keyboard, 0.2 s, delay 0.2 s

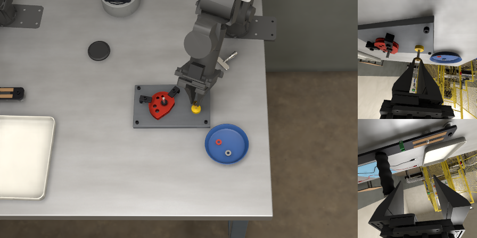R -547 1158 658, 10 59 -80, 99 -10 5, 75. L -16 1220 602, -27 73 -62, 92 0 -40, 13. Camera 1273, -4 91 41, 100 5 0

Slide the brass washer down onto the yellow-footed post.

L> f2 x10
